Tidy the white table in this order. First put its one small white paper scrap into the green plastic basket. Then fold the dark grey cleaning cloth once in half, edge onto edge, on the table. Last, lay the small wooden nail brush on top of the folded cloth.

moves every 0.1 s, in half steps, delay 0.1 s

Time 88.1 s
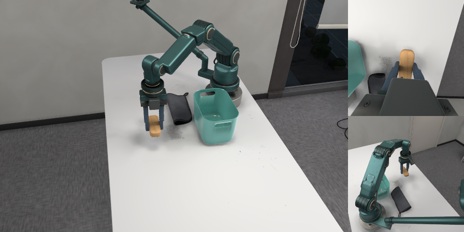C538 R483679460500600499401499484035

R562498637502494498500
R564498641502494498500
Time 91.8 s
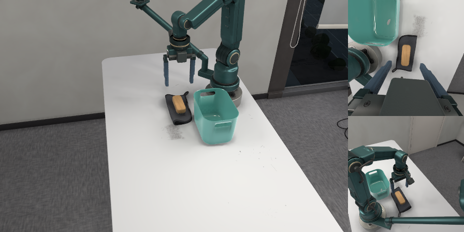C538 R503663503500600500402500479080

hold
hold
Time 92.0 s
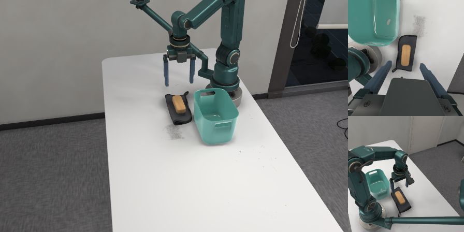C538 R503663503500600500402500479080

done
